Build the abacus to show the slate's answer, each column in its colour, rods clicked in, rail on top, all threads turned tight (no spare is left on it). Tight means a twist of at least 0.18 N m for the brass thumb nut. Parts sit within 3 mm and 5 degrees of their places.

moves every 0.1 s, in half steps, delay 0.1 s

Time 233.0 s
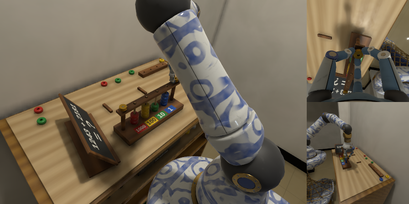C540 R533604414499600499540500408020t500484646i516510646m483509646e505523341

R502498500500502500500
Ri483492492
R502498502500498500500t500509496i487494494m514493493
R502498502500492500500t500503499i496498498m505497498
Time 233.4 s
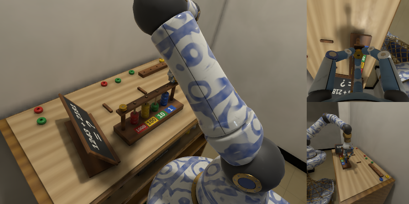C540 R533604414499600500537500407020t500484646i516510646m484509646e505523341

R502498500500478500500t500499500i500501500m499500500
R502498500500442500500t500499500i501501500
R500498500500406500500t500498500i502501500m500501500
R500498500500390500500t500498499m500502499
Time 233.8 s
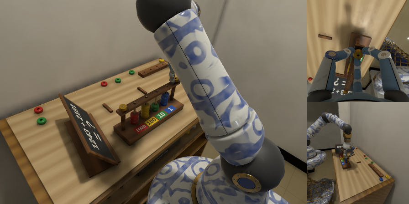C540 R533604414499600500556500417024t500482647i517511647m481509647e508521341

R500498498500388500500t500497499i503501499m499503499e532476497
R500500498500388500500i501501500
R500500500500386500500
R502498500500388500500t500498500i501500500
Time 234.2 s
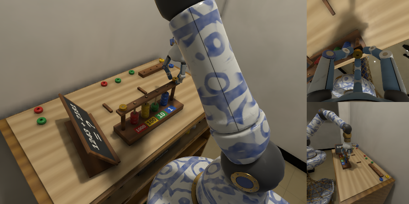C540 R533604414500600500599500487029t500479646i519512646m480511646e515515340

R500498500498390502500t500498501
R500500500498388502500
R500500500500388500500i501500500e529488500
R500498498500388500500
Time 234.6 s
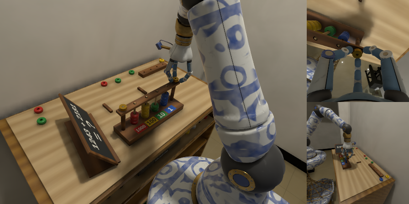C540 R533603414499600500567500574031t500477646i520512646m479512646e525510340

R500500498500388500500
R502500500500388500500
R500500500500388500500
R500498500498388500500
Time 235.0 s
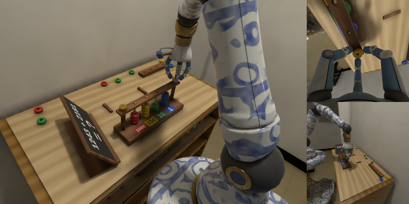C540 R533603414500600501499499600032t500477647i520512646m479512646e530508341

R500498500498388500500e519494504
R500500500500390502500
R500500498500388502500
R502500498500386500500
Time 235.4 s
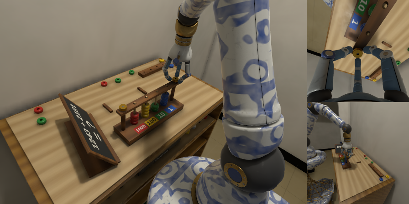C540 R533603414499600501425499566032t500477647i520512646m479512646e535507341

R500498500500386500500
R498498500500388500500
R500500500500390500500
R500500498500390500500
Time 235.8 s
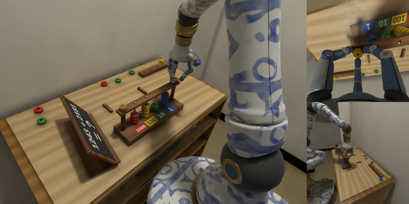C540 R533603414500600501403500476032t500477647i520512646m479512646e541506342

R500500498500388500500e512498499
R500498500500388500500
R500498500500390500500
R502498500500400500500
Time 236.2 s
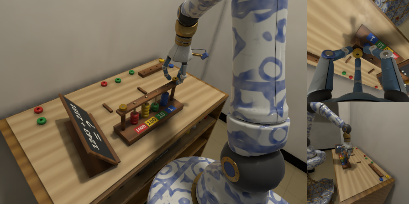C540 R533603414500600501445501416032t500477647i520512646m479512646e543505342

R500500500500416502500
R500500500500450502500
hold
hold
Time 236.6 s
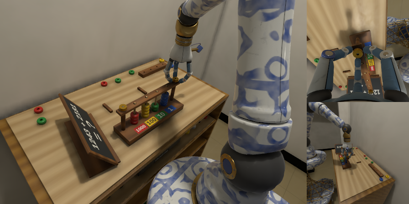C540 R533603414500600501503501400032t500477647i520512646m479512646e547505343

hold
R500500500500506500500t500505500i497498500m504498500
R500500500500514500500
R500500500500528500500t500505500i497498500m504498500
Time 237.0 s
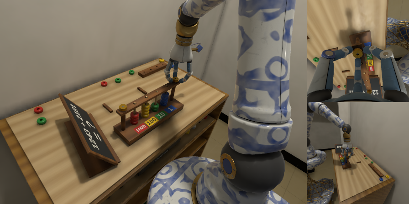C540 R533603414500600501501501400030t500478647i520512646m480512646e547505343

R500500500500544500500t500500499i497498500m504498500
R500500498500572498500t500499499i497498500m504498500
R500500498500596498500t500502500i501500500m500499500
R500500500500606500500t500508498i495497497m505496497
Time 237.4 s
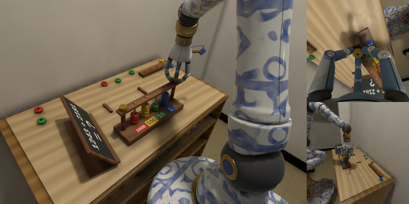C540 R533603414500600501458501409024t500479646i517509647m484510647e544505342

R500500502500610500500t500513495i488494494m511491493
R500500500500610500500t500515493i485492492m515489491
R500498500500610500500e474502495
R500498500500610500500t500513494
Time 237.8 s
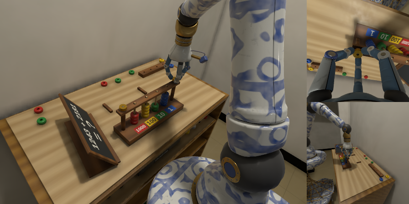C540 R533603414500600501409500460020t500482646i515509645m485510646e542505342

R500498498500608500500
R502498498500610500500
R500498500500610500500
R500498500500608500500
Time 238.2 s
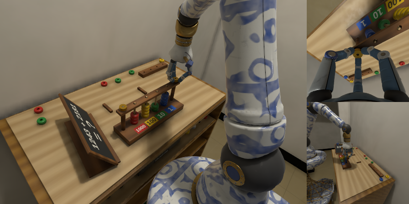C540 R533603414500600501413499550020t500482646i515509645m485510646e535506341

R500498500500610500500
R500498500502608500500
R500498498502608500500
R500498498500610500500
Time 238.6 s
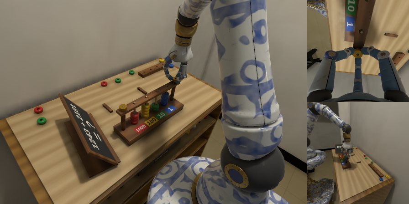C540 R533603414500600501468499595020t500482646i515509645m485510646e532507340

R500498500500610500500e469512496
R500498500502610500500
R500498500502610500500
R500498500502610502500
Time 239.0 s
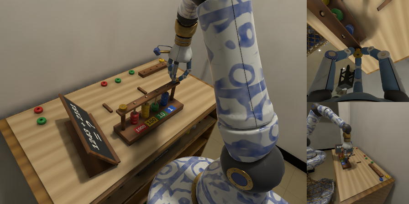C540 R533603414500600501548499587020t500482646i515509645m485510646e526509340

R500498500502608502500
R500498500500608500500e463518498
R500498500500608500500
R500498500502610500500
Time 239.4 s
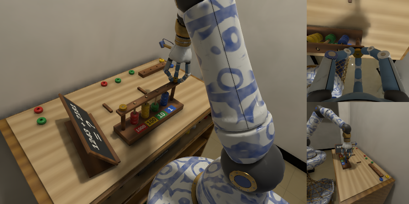C540 R533604414500600501597500523020t500482646i515509645m485510646e519513339

R500498500502610500500
R500498500502608500500i487492493m514488491
R500498500502606502500e461530500
R500498500502598502500
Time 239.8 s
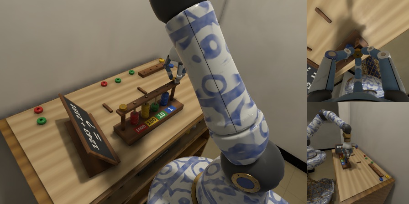C540 R533604414500600501583500444020t500482646i516509645m485510646e511517339

R500498500500582500500
R500498500500548500500
R500498500500516500500
hold
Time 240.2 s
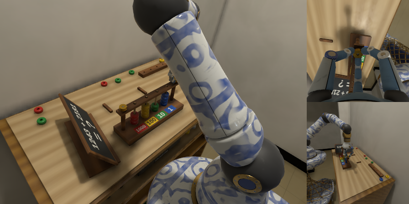C540 R533604414500600501537501407020t500482646i516509646m485510646e505523340

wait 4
R500496500
hold
hold
R500496500500492500500t500509496i489494495m510491494
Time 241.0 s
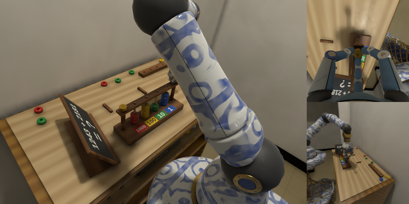C540 R533604414500600501537501407020t500482646i516509646m485510646e505522340

R500496500500478500500t500503498i496498498m504497498
R500496500500442500500t500499500i501500500m500501500
R500498500500406498500t500499500m499501500
R500498500498392498500t500498500i502500500m499501500
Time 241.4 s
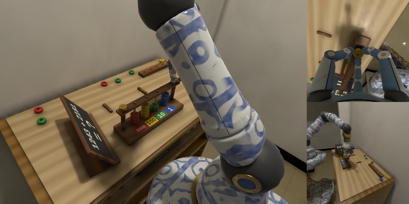C540 R533603414500600501572501431024t500480647i517510646m483511647e509519339

R500498500498390498500t500498500i502500500m499501500
R500498500498388500500t500497500i503501500m498501500e535476499
R502500498498388500500t500498500i501500500
R502500500500388500500i501501500
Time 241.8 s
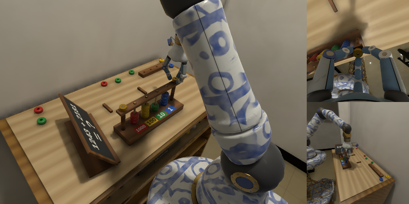C540 R533603414500600501600500508029t500477647i519511646m481512647e517513339

R500500500500388500500t500499500m499500500
R500500500498388500500i501501500m499500500
R500500500498388500500m499500500
R500498500498390500500e525490503
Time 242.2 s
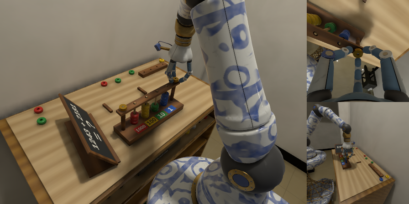C540 R533603414500600501559499581031t500476647i520512646m480512647e526509340

R500498500500388500500
R500500500500388500500m499500500
R502500500500388498500
R502500500498388498500
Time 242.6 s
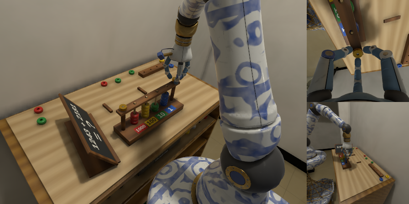C540 R533603414500600501489499599031t500476647i520512646m480512647e530508340

R500500500498390500500
R500500500500390500500
R500500500500388500500
R500498500498388500500e515498503
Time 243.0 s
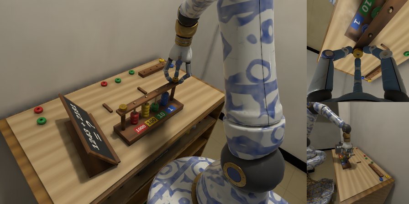C540 R533603414500600501418499557031t500476647i520512646m479512647e536506341

R500498500498388500500
R500500498500388500500
R500500500500386500500
R500500500500388500500
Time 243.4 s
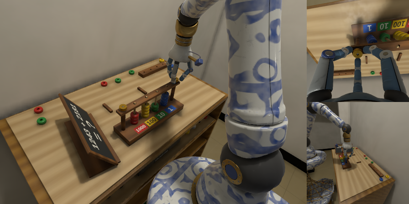C540 R533603414500600501403500476031t500476647i520512646m479512647e540506341

R500500500500388500500
R500498500500388500500
R500498500500390500500
R500500500500400500500
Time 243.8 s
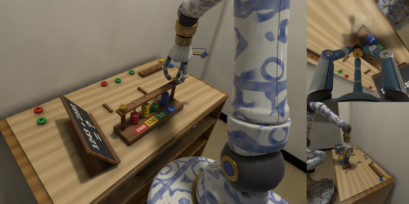C540 R533603414500600501454501411031t500476647i520512646m479512647e544505342

R502500500500416500500
R500500500500450500500
hold
hold
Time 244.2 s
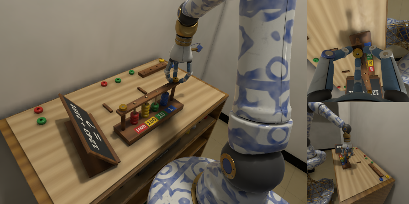C540 R533603414500600501503501400031t500476647i520512646m479512647e547505343

hold
hold
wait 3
R500500500500506500500t500505500i496498500m505498500
R500500500500514500500
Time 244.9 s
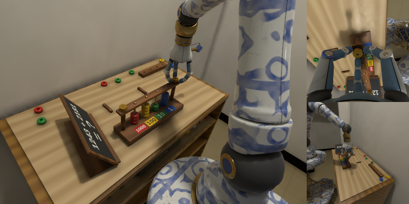C540 R533603414500600501502501400031t500477647i520512646m479512647e547505343

R500500500500526500500t500505500i496498500m505497500
R500500500500544500500t500500499i496498500m504498500e487500497
R500500500500572500500t500503498i497498498m504497498
R500500498500596500500t500509496i491495495m510493494
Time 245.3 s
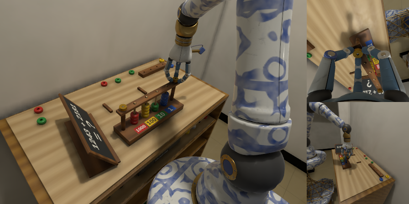C540 R533603414500600501466501406023t500480646i517509647m484510647e545505342

R500500500500606500500t500514495i486492492m515490491
R500498500500610500500t500514494i485493492m515490491
R500498500500610500500m514489491
R500500498500608500500t500512494
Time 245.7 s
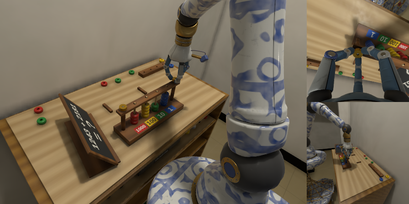C540 R533603414500600501413500451020t500482646i516509646m485510646e542506342

R500498498500610500500
R500498500500610500500
R500498500500610500500
R500498498500610500500e474504495
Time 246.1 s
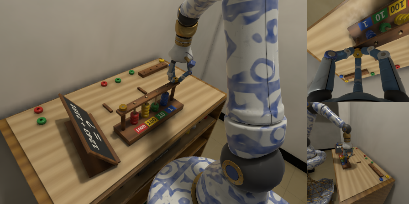C540 R533603414500600501409500541020t500482646i516509645m485510646e537506341

R500498498500610500500
R500498500502608500500
R500498500502608500500
R500498500500610500500
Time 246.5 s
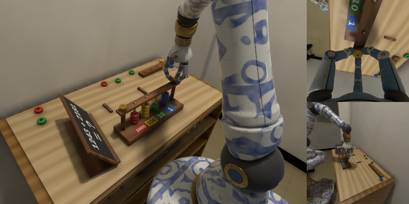C540 R533603414500600501458499591020t500482646i515509645m485510646e533507341

R500498500500610500500
R500498498502610500500
R500498498502608502500e468510494
R500498500502610502500
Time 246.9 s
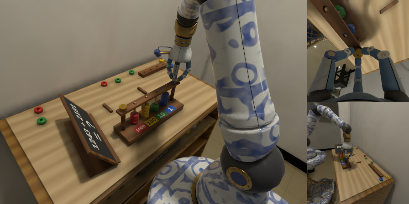C540 R533604414500600501548499588020t500482646i515509645m485510646e526509340

R500498500502610500500m514488491
R500498500500608500500
R500498500500608500500
R500498500502610500500
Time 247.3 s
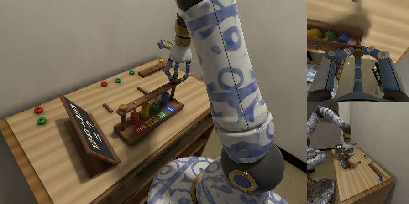C540 R533604414500600500594500533020t500482646i515509645m485509646e521512340

R500498498502610500500
R500498498502610500500
R500498500502610500500e459528498
R500498500502606502500
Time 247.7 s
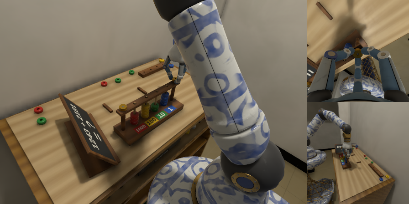C540 R533604414500600501588500452020t500482646i515509645m485509646e513516339

R500498500502598502500
R500498500500582500500
R500498500500548500500
R500496500500516500500
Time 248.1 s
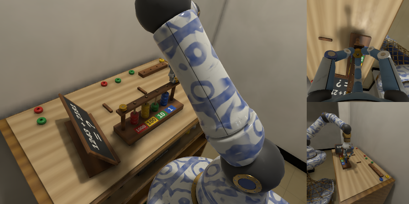C540 R533604414500600501540501408020t500482646i515509646m485509646e506521340

hold
R500498500
hold
hold
R500496500
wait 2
R500496500500492500500t500506498i493496497m507493496
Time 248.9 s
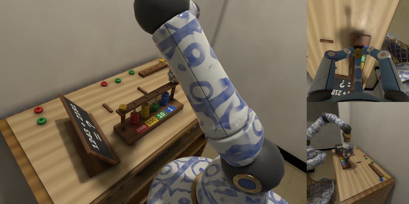C540 R533604414500600501537501407020t500482646i515509646m485509646e506522340

R500496500500478500500t500499500i499500500m501500500
R500496500500444500500i501500500m499501500
R500496500500408498500t500499500i502500500e526478497
R502498500498390498500t500498499i502500499m499501499
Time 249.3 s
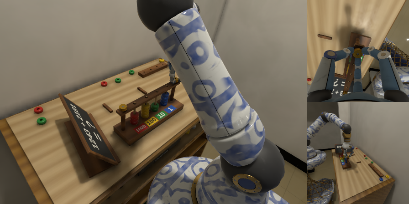C540 R533603414500600501564501423024t500480646i517511646m483510647e509519339

R500500498498386498500i502501499m499501499
R500500500500388500500t500498500
R500498500498388500500i501500500m498501500
R500498500498388500500i501500501e531482502
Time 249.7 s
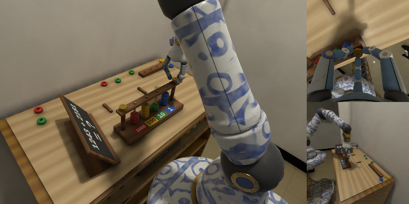C540 R533603414500600501600500497028t500478646i519511645m482511646e518513339

R500500500500388500500t500499501i502500501m498501501
R500500498500388500500i501501501
R502500500498388498500t500499500
R502500500498390498500i501501500
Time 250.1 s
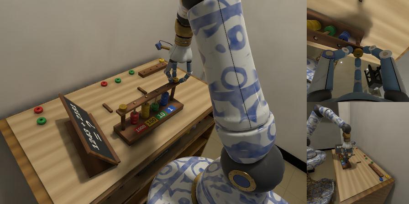C540 R533603414500600501567499574031t500477647i520512646m480512647e525510340

R500500500498390500500
R500500500498388500500
R500498500500388500500
R500500500500388500500
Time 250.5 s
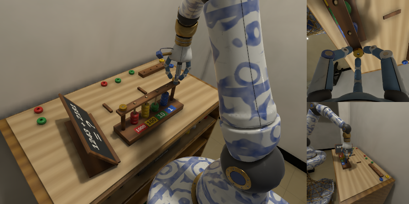C540 R533603414500600501489499599032t500476646i521512646m480512647e532507340

R500500500498386500500e517496505
R500500500498388500500
R498500500500388500500
R500498500500388500500
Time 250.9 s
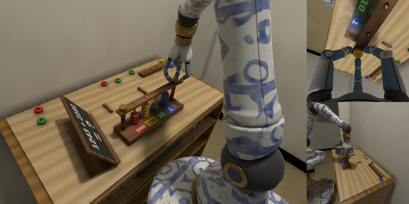C540 R533603414500600501425499566032t500476646i521512646m480512647e535506341

R500498500498388500500
R500500500500388500500
R500500500500388500500
R500500498500388500500
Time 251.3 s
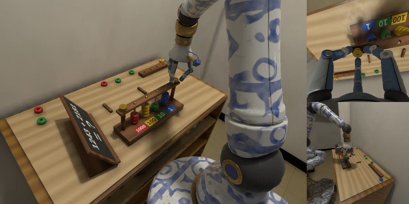C540 R533603414500600501403500476032t500476646i521512646m480512647e541505342

R500500500500388500500
R500500500500386500500e511500502
R500498500500388500500
R500498500500400500500
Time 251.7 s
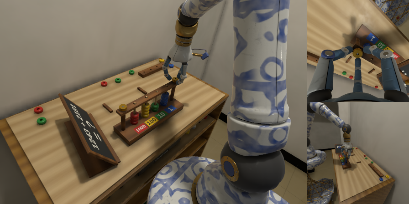C540 R533603414500600501455501411032t500476646i521512646m480512647e544505342

R502500500500418500500
R500500500500450500500
hold
hold
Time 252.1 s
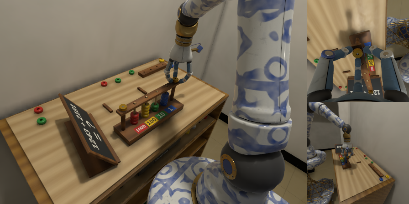C540 R533603414500600501502501400032t500476646i521512646m480512647e546505343

hold
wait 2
R500502500
hold
hold
